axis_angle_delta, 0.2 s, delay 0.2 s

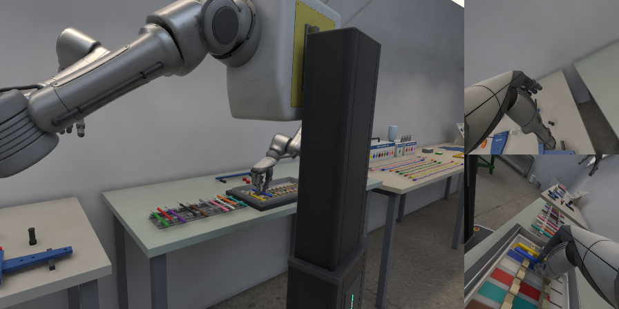R 303 -312 889, -1 9 -100, 27 96 8, 0, tips 17 40 134, 17 62 136, 7 48 72, -11 45 63. L 501 336 1174, 0 0 -100, -100 0 0, 104, tips 9 10 133, 25 -112 135, 6 -113 135, -11 -113 131. Base. Camera -341 658 1261, 63 -75 -18, -77 -64 2

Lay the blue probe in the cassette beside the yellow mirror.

right position: 0.0 0.1 -0.2; rotation: -0.97 -0.23 -0.08 0.2; thumb: 0.0 0.6 -0.2; index: 0.1 -0.6 -0.2; middle: 0.0 0.0 0.0; ring: 0.0 0.0 0.0
left position: -0.1 0.0 0.0; rotation: -0.37 -0.91 -0.20 0.1
base: 0.0 0.0 0.0
